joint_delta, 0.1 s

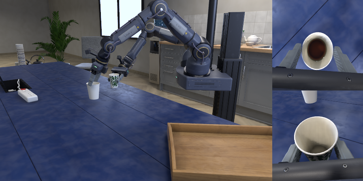R joints -2 73 14 78 77 28 37, 594 135 828, 27 87 -42, 95 -30 0, 58. L joints 8 47 -20 71 14 35 141, 648 389 878, 43 -5 -90, -11 -99 0, 65. Torso joints 497. Camera 261 1496 1172, 13 -95 -29, -99 -13 -1

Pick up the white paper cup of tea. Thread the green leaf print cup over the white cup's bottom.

R451504468471435551575499 L507450525501489563434499
